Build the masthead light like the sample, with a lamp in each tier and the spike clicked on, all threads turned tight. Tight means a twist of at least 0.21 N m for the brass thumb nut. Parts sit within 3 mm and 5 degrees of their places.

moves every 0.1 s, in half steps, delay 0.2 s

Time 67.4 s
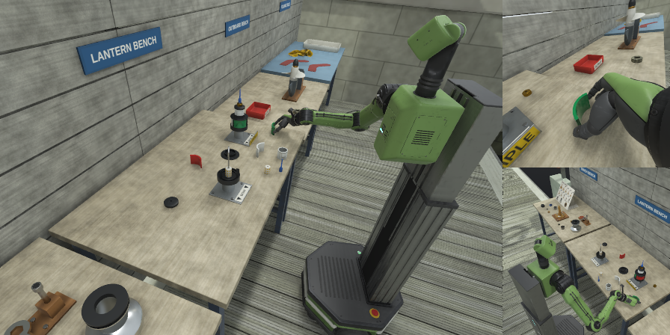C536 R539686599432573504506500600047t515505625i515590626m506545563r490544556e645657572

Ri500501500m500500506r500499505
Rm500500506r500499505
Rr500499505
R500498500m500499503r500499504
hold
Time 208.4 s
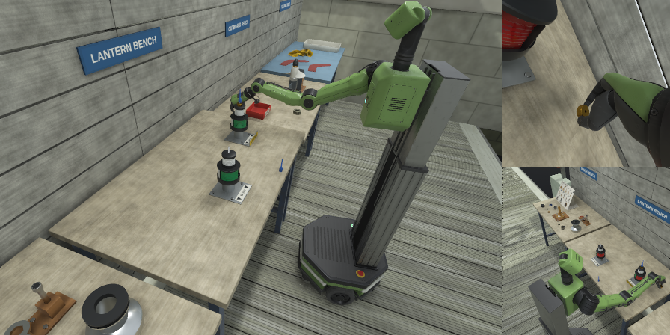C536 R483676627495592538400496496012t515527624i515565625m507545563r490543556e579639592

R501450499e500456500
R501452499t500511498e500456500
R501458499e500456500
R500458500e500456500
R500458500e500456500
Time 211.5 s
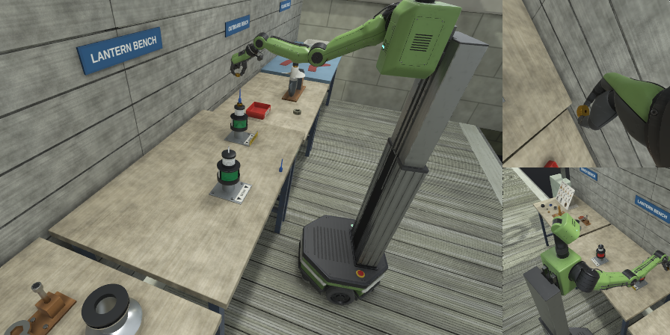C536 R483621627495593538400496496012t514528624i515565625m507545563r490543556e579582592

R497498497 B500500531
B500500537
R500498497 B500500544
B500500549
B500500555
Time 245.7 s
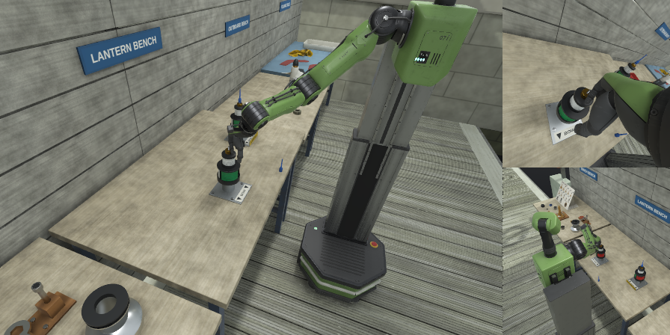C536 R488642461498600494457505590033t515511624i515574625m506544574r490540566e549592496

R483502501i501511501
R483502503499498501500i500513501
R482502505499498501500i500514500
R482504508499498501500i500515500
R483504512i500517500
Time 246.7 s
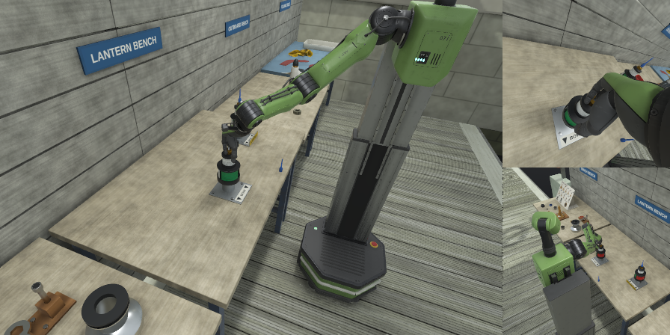C536 R483642460497600491455506589033t515511624i517574625m506544574r490540566e548590495

R505504524506502500500i497519498
R500498503500500500500
Ri496520498
Ri495516497
Ri498494500
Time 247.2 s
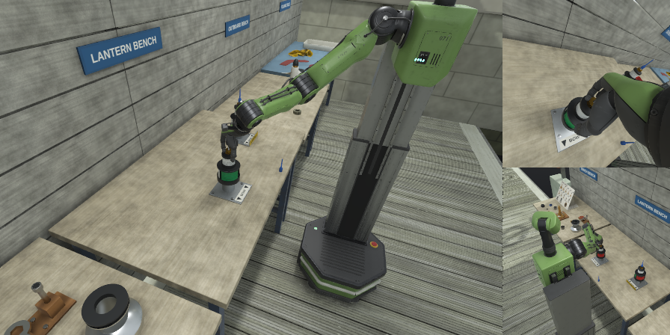C536 R482642461496600492454505589041t515511624i516592625m506544574r490540566e548590497

R503500494i501486501
R503500491500500500500i502486502
Ri502489501
Ri500489501
Ri500489500
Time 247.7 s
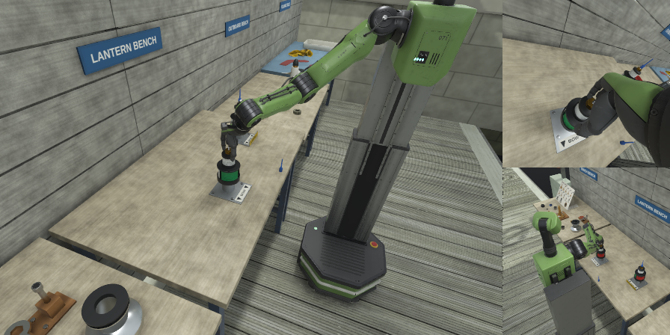C536 R482642462497600492455506589041t515511624i515590625m506544574r490540566e548590497

R504500498i500489500
Ri499489500
Ri499488500
R501494501i499488500
R499488510503502500500i499487499
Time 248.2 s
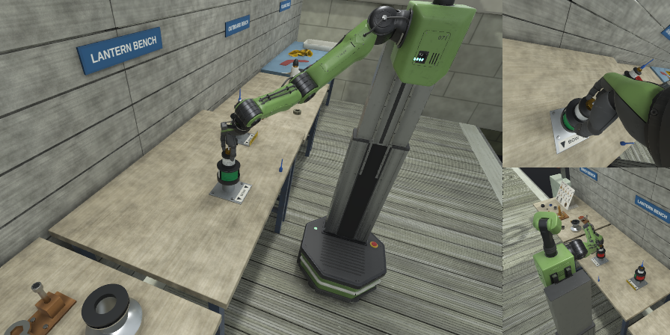C536 R481642462496600492455506589039t515511624i516586625m506544574r490540566e547590497

R498486514504502501500
R498488514504500501500
R499496513504498498500
R500506514506494497500i500504501
R503516517508488494500i500507501
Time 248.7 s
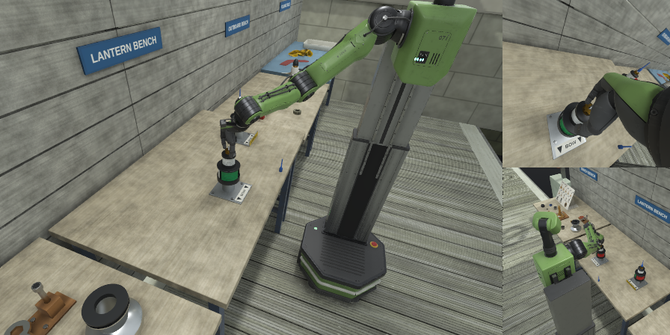C536 R480640465496600495455503589033t515511624i515574625m506544574r490540566e547589498

R504520520510484490500i500507500
R503514514511476488500
R502508507510470490500
R500502500510466490500
R499500499508466491500
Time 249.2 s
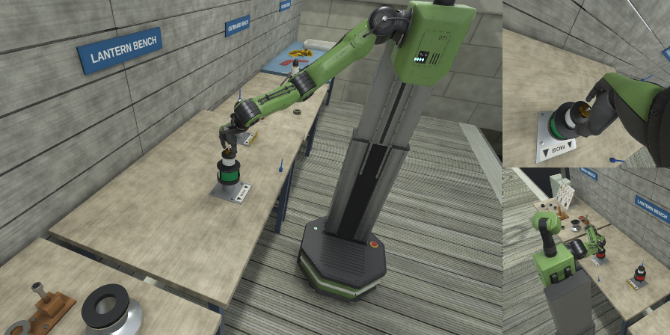C536 R481643470504600503441500581036t515511624i515582625m506544574r490540566e547590500

R499500499508466491500
R500500497510464493500
R498500496508464494500
R500500497508466494500
R501498496510466495500
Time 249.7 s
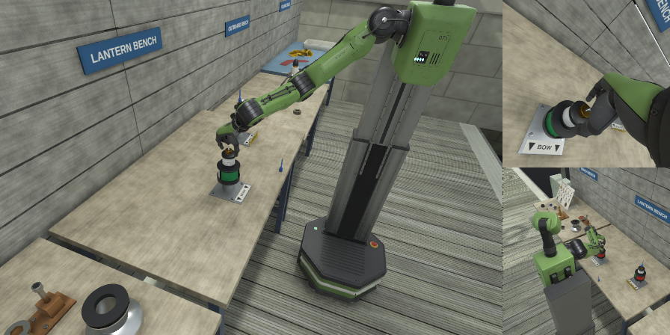C536 R481644470509599514418500557036t515511624i515582625m506544574r490540566e547592504

R501500496511464494500
R501500496510464495500
R501502499511466497500
R503502497511466497500
R503500497510466498500
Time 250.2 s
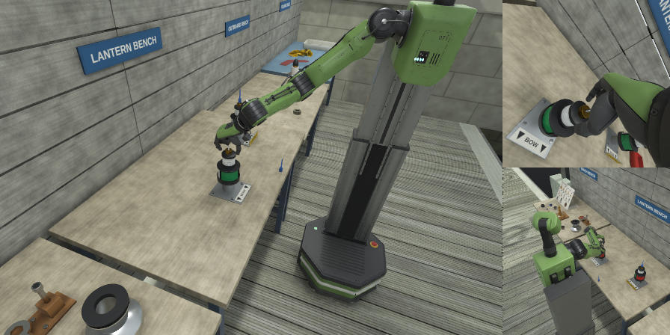C536 R481643469507596527404500527036t515511624i515582625m506544574r490540566e548593509

R501500496508472500500
R501500499506482500500
R501500499503490500500
hold
hold
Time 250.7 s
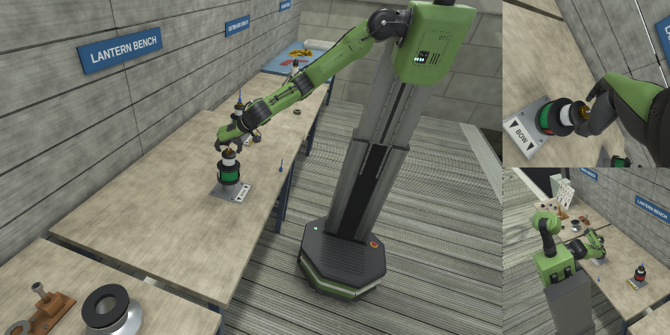C536 R481643469501594535400500503036t515511624i515582625m506544574r490540566e548595513

hold
R499500501t500506500i500495500
R499500504
Ri501495500
R499500501500500500500t500504500i500495500
Rt500503500
R500498500t500503500i500496500
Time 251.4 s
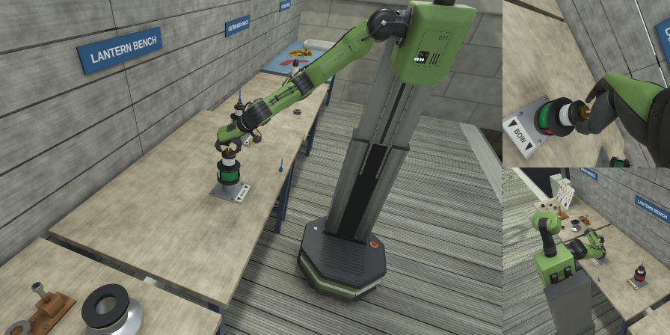C536 R481644470500593536400500502029t515517624i515577625m506544574r490540566e548595513

Rt500504500i500496500
Rt500504500i500496500
Rt500504500i500496500
Rt500504500i500496500
Rt500504500i500496500
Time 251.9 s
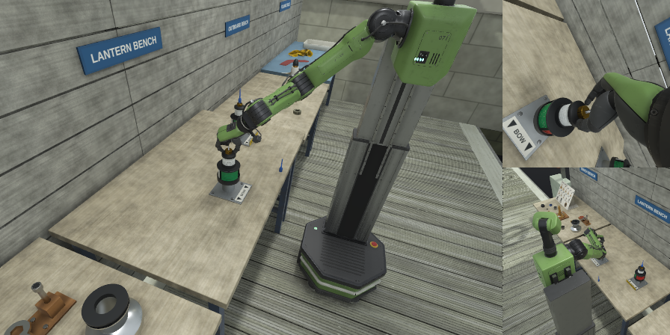C536 R481644470500593536400499502020t515522624i515571625m506544574r490540566e548594513

Rt500504500i500496500
Rt500504500i500496500
Rt500499500i500496500
Rt500509498i501492498m500500499r500500499
Rt503528490i505474490m500500497r500500497
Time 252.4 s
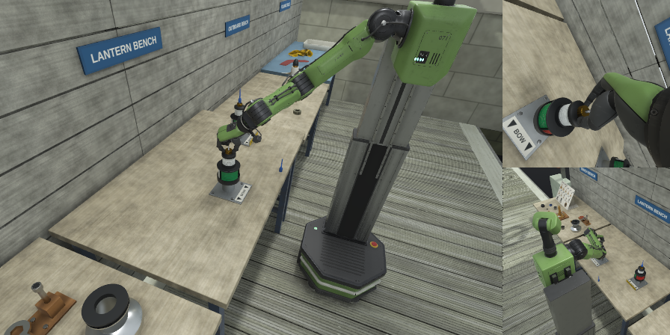C536 R481643470500593536400499502014t515526625i515566625m506544574r490540566e548594513

Rt505544478i508460477
Rt506547474i508457473m500500497r500500497
Rt505547474m500500497r500500497
R500500500499506499500i508457473m500500497r500500497
R499500501496512499500t506545475m500500497r500500497
R496500502493520502500m500500497r500501497
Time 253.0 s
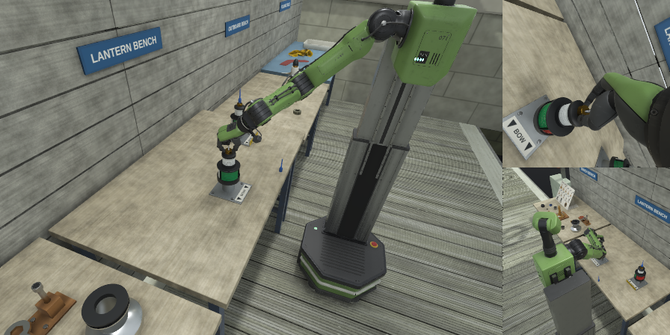C536 R481644470500593536400499503009t516530624i515564625m507544570r490540562e548595514

R496498502492524500500
R497498503490526502500m500500497r500501498
R497498503490528502500
R499498504490528502500
R499498504492528503500t511545474m500501498r500501499
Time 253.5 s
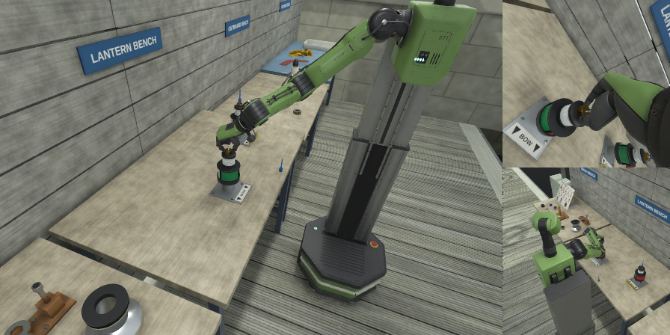C536 R481644470505595529402499520009t512530624i516564624m507544566r490541558e548594510

R499498504493524502500
R500498506496520502500t514546474i508458475r500501499
R502498504497512500500
hold
Rt516546474
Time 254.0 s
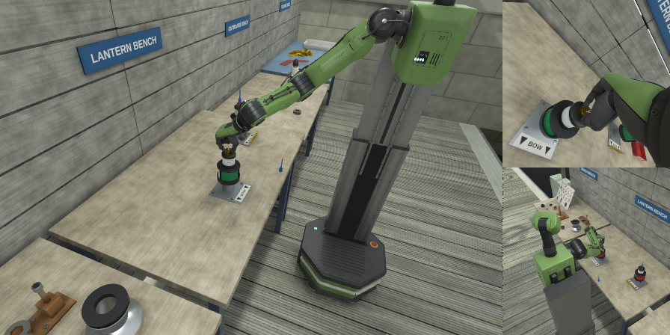C536 R481644470508597521409499541009t509530623i517563624m507545563r490542556e547593507

hold
hold
R502498504499508499500t517546473r500501500
R502498504497514500500
R502498504494520503500
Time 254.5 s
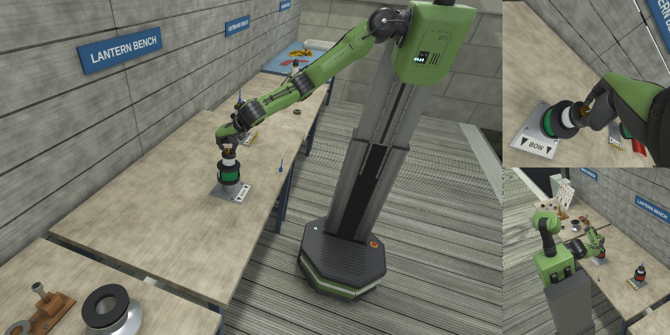C536 R481644470509598520410499543009t509530623i517563624m507545563r490543556e547593507

R502498504493524504500
R502498504493528504500t517547473i508459476
R502498504493528504500
R502498504494524503500
R502498504494518503500
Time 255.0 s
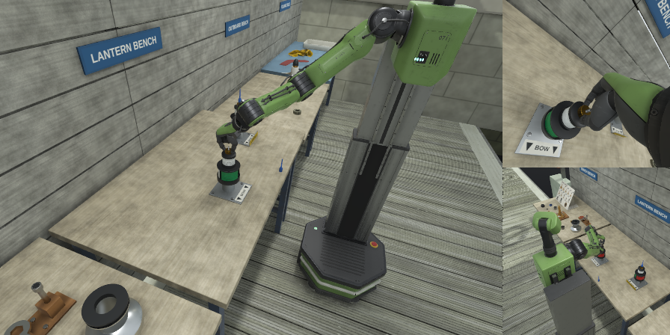C536 R481644470509599514419499558010t511529624i517563624m507545563r490543556e547592505

R500498503497512503500
Rt518547472
R501498501
hold
hold
